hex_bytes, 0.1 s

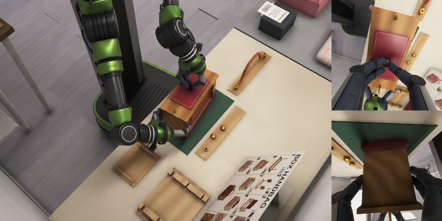R -16 1167 638, 43 59 69, -85 0 53, 94, tips 0 -55 146, 12 56 147, -12 56 147. L 43 1066 726, -2 100 0, 90 2 -43, 4, tips 0 11 146, 12 -10 147, -12 -10 146. Base. Camera 2039, -4 86 50, 100 4 0

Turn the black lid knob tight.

8008008008008008005E18008008008008008008008008008098008028087FD545F75800800800800800800800800800800800800
